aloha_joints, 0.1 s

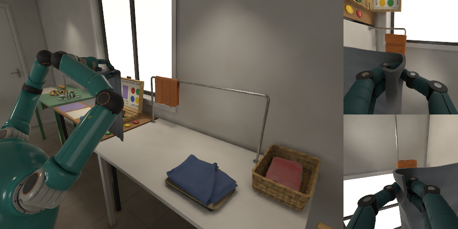R joints 160 45 -63 94 60 -104 -108, 514 1 560, 96 1 -28, -28 0 -96, 0, tips 0 -7 146, 12 4 147, -12 4 148. L joints 153 76 -57 108 69 -98 -121, 520 195 557, 95 1 -30, 30 -1 95, 0, tips 0 5 141, 12 -7 144, -12 -6 144. Torso joints 359. Base. Camera -13 -823 695, 71 60 -36, 64 -76 0
[2.669, 1.333, -0.997, 1.883, 1.211, -1.702, -2.118, 0.00, 0.000, 0.005, 0.141, 0.012, -0.007, 0.144, -0.012, -0.006, 0.144, 2.789, 0.790, -1.092, 1.633, 1.055, -1.817, -1.876, 0.00, 0.000, -0.007, 0.146, 0.012, 0.004, 0.147, -0.012, 0.004, 0.148, 0.359, 0.000, 0.000, 0.000]

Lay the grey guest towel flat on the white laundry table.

[2.637, 1.301, -1.015, 1.864, 1.183, -1.679, -2.104, 0.00, 0.000, -0.016, 0.128, 0.012, 0.011, 0.135, -0.012, 0.012, 0.135, 2.749, 0.817, -1.095, 1.643, 1.047, -1.792, -1.888, 0.00, 0.000, 0.027, 0.123, 0.012, -0.023, 0.131, -0.012, -0.024, 0.130, 0.359, 0.000, 0.000, 0.000]
